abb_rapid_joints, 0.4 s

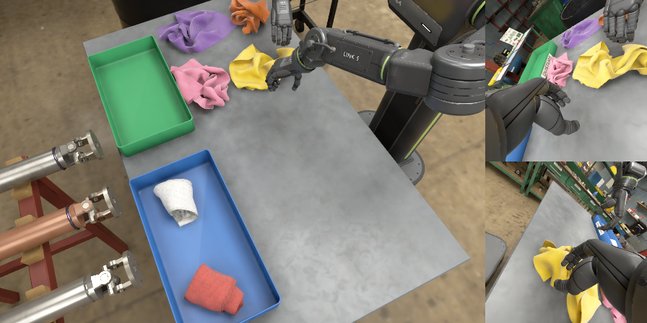R joints 98 87 -121 130 100 -37 -40, 355 -236 890, 2 6 -100, 36 93 6, 27, tips 13 19 105, 17 59 106, 3 59 105, -10 60 102, -23 61 92. L joints 107 23 -117 109 74 -41 46, 469 -27 943, -6 7 -100, -64 76 9, 36, tips 13 -15 104, 17 -63 106, 3 -64 105, -10 -64 102, -23 -66 92. Torso joints 708. Base. Camera 822 510 1679, -18 -45 -88, -91 42 -3
T_ROB_R: MoveAbsJ [97.7,86.9,-120.9,130.0,100.3,-36.8,-39.5], vmax, fine, tool0;
T_ROB_R: g_MoveTo 26.9;
T_ROB_R: Set_thumb [12.6,19.5,104.6];
T_ROB_R: Set_index [17.2,58.9,105.5];
T_ROB_R: Set_middle [3.4,59.2,105.4];
T_ROB_R: Set_ring [-10.5,59.6,102.3];
T_ROB_R: Set_little [-23.3,61.1,91.8];
T_ROB_L: MoveAbsJ [107.0,22.8,-116.7,109.4,74.4,-40.9,46.0], vmax, fine, tool0;
T_ROB_L: g_MoveTo 36.0;
T_ROB_L: Set_thumb [12.7,-14.9,104.5];
T_ROB_L: Set_index [17.2,-63.2,105.6];
T_ROB_L: Set_middle [3.4,-63.8,105.3];
T_ROB_L: Set_ring [-10.4,-64.0,102.3];
T_ROB_L: Set_little [-23.3,-66.2,91.9];
Set_torso [707.6];
Set_base [0.0,0.0,0.0];

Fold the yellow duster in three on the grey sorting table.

T_ROB_R: MoveAbsJ [90.3,79.1,-123.0,124.7,108.3,-31.5,-57.0], vmax, fine, tool0;
T_ROB_R: g_MoveTo 26.8;
T_ROB_R: Set_thumb [12.9,19.9,104.7];
T_ROB_R: Set_index [17.2,59.1,105.6];
T_ROB_R: Set_middle [3.4,59.6,105.4];
T_ROB_R: Set_ring [-10.5,60.2,102.3];
T_ROB_R: Set_little [-23.3,61.0,91.8];
T_ROB_L: g_MoveTo 36.1;
T_ROB_L: Set_thumb [12.8,-14.7,104.5];
T_ROB_L: Set_index [17.2,-63.3,105.6];
T_ROB_L: Set_middle [3.3,-63.6,105.4];
T_ROB_L: Set_ring [-10.4,-63.8,102.2];
T_ROB_L: Set_little [-23.1,-66.3,92.0];
Set_base [0.0,-0.1,0.0];
